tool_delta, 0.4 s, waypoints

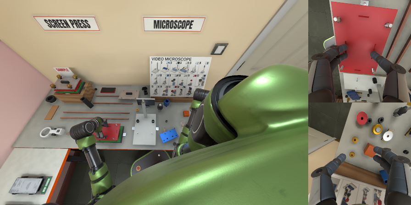R 325 691 367, 0 100 0, -86 0 -52, 66, tips 0 -42 145, 12 41 147, -12 41 147. L -341 717 207, 1 100 -3, 1 3 100, 54, tips 0 35 145, 12 -36 147, -12 -37 147. Base. Camera 819, 0 85 52, 100 0 0

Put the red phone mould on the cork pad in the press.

R500500500500500500501t500500500i500501500m500501500 L500501538500500500485t500490498i500510499m500510499 B500500500
